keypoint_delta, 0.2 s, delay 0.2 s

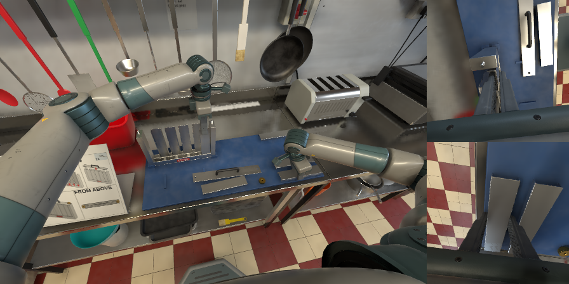R 382 679 405, 38 92 7, -19 0 98, 41. L -39 503 501, 1 100 0, 19 0 -98, 8. Base. Head -12 49. Camera 709, 0 75 66, 100 0 0

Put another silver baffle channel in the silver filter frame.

R478447499479507509487505490 L498468499506500484499502507 B500500500 E501500
